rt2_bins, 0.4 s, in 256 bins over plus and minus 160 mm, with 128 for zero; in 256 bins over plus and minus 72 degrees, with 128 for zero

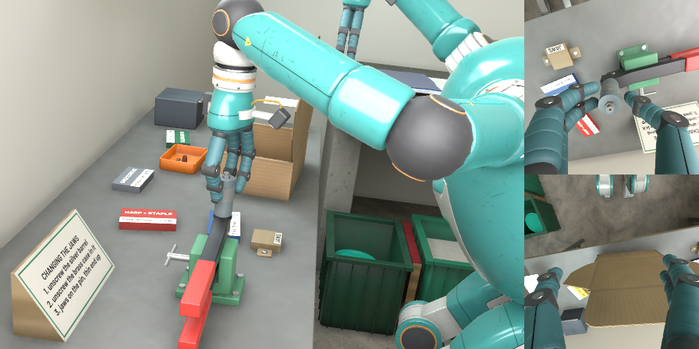R 364 -76 279, 0 0 -100, 0 100 0, 126, tips 0 -75 146, 12 74 147, -12 74 147. L 474 410 138, 0 0 -100, 17 99 0, 32, tips 0 25 145, 12 -24 147, -12 -24 147. Base. Camera 261 1222 480, 18 -92 -35, -97 -23 10

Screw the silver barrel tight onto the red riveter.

0 128 128 128 128 128 128 0 128 128 128 128 128 128 128 128 128 127 128 128 128 128 210 190 128 128 128 128 128 128 128 128 128 128 128 128
